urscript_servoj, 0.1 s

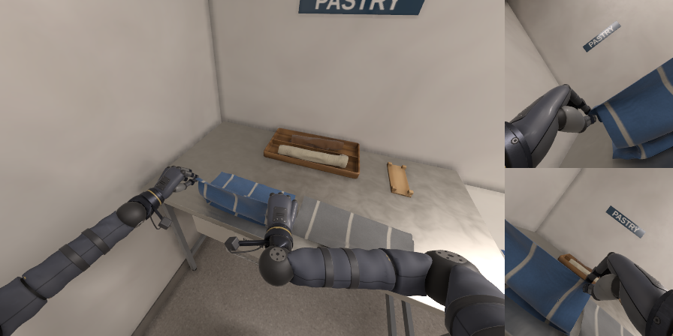R joints 60 17 -96 115 -23 -97 92, 523 24 979, 69 2 -73, 73 2 69, 0, tips 12 40 125, 17 51 126, 6 45 62, -10 43 56, -22 41 51. L joints 0 54 -12 103 17 4 35, 587 316 978, 76 -29 -58, -54 20 -81, 0, tips 16 -43 124, 17 -51 126, 6 -45 63, -10 -43 56, -22 -42 51. Torso joints 729. Base. Head 11 40. Camera 133 17 1450, 75 15 -64, 20 -98 0
servoj([1.0392, 0.3045, -1.6716, 2.0002, -0.3979, -1.6969, 1.6091]) # right
rq_move(255) # right
set_thumb([0.012, 0.040, 0.125]) # right
set_index([0.017, 0.051, 0.126]) # right
set_middle([0.006, 0.045, 0.062]) # right
set_ring([-0.010, 0.043, 0.056]) # right
set_little([-0.022, 0.041, 0.051]) # right
servoj([-0.0043, 0.9367, -0.2176, 1.8043, 0.2902, 0.0760, 0.6140]) # left
rq_move(255) # left
set_thumb([0.016, -0.043, 0.124]) # left
set_index([0.017, -0.051, 0.126]) # left
set_middle([0.006, -0.045, 0.063]) # left
set_ring([-0.010, -0.043, 0.056]) # left
set_little([-0.022, -0.042, 0.051]) # left
set_torso([0.729])
set_base([0.000, 0.000, 0.0000])
set_head([0.1997, 0.6988])

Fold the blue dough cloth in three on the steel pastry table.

servoj([1.0917, 0.3078, -1.6136, 2.0013, -0.2994, -1.6924, 1.5722]) # right
set_thumb([0.019, 0.073, 0.109]) # right
set_index([0.023, 0.019, 0.109]) # right
set_middle([0.007, 0.044, 0.063]) # right
set_ring([-0.011, 0.042, 0.057]) # right
set_little([-0.021, 0.041, 0.052]) # right
servoj([0.1234, 1.0168, -0.3121, 1.8294, 0.3324, -0.0368, 0.6620]) # left
set_thumb([0.019, -0.071, 0.109]) # left
set_index([0.023, -0.022, 0.109]) # left
set_ring([-0.011, -0.043, 0.056]) # left
set_little([-0.021, -0.041, 0.051]) # left
set_head([0.1981, 0.6996])
